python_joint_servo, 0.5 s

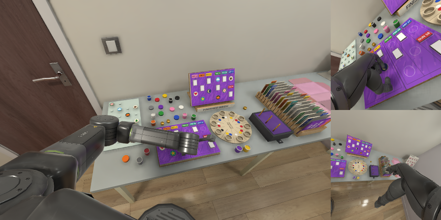R joints 6 132 31 99 123 -78 28, 364 -320 583, 0 0 -100, 100 0 0, 96, tips 15 -12 123, 21 106 124, 4 106 125, -13 107 122, -28 104 102. L joints 53 23 -86 105 24 -101 111, 405 72 22, -7 -4 -100, -84 -53 8, 18, tips 17 -24 106, 17 -69 106, 6 -44 74, -10 -40 66, -22 -39 60. Torso joints 331. Base. Head 20 46. Camera 74 27 643, 64 24 -72, 35 -94 -1
right.servo_j([0.106, 2.303, 0.547, 1.732, 2.155, -1.354, 0.490])
right.gripper.move(0.096)
right.move_thumb(0.015, -0.012, 0.123)
right.move_index(0.021, 0.106, 0.124)
right.move_middle(0.004, 0.106, 0.125)
right.move_ring(-0.013, 0.107, 0.122)
right.move_little(-0.028, 0.104, 0.102)
left.servo_j([0.933, 0.405, -1.494, 1.838, 0.420, -1.769, 1.933])
left.gripper.move(0.018)
left.move_thumb(0.017, -0.024, 0.106)
left.move_index(0.017, -0.069, 0.106)
left.move_middle(0.006, -0.044, 0.074)
left.move_ring(-0.010, -0.040, 0.066)
left.move_little(-0.022, -0.039, 0.060)
torso.move(0.331)
base.move(0.000, 0.000, 0.000)
head.move(0.354, 0.795)

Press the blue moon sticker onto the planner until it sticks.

right.servo_j([0.106, 2.303, 0.547, 1.734, 2.155, -1.353, 0.491])
left.servo_j([0.961, 0.459, -1.475, 1.886, 0.458, -1.773, 1.911])
left.move_thumb(0.017, -0.025, 0.106)
left.move_index(0.017, -0.071, 0.110)
left.move_middle(0.006, -0.043, 0.073)
left.move_little(-0.021, -0.039, 0.059)
